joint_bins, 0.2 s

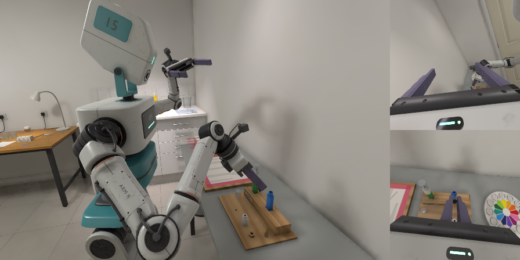R joints 49 37 -39 122 -142 98 44, 545 -178 1004, 64 8 -76, 13 -99 1, 13. L joints 78 66 -12 135 -78 59 9, 344 117 1392, 60 -80 -7, -77 -54 -35, 128. Torso joints 370. Base. Camera 343 -720 1374, -2 95 -30, 100 1 -4

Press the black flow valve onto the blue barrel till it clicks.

130 126 127 127 127 129 129 0 127 128 129 128 129 128 127 255 128 128 128 128
